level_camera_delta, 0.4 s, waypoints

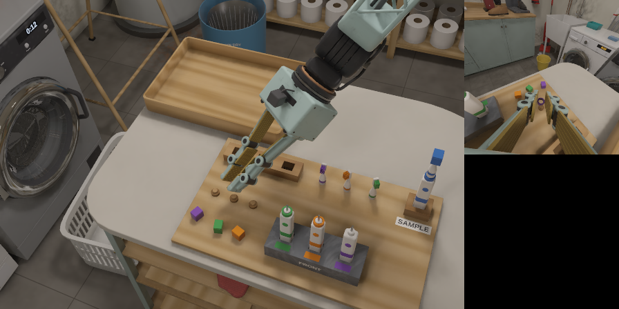R -58 864 631, -64 71 -31, -44 0 90, 19. Camera 1839, -6 78 62, 100 8 0

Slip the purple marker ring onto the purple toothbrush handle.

R567419449500500499494
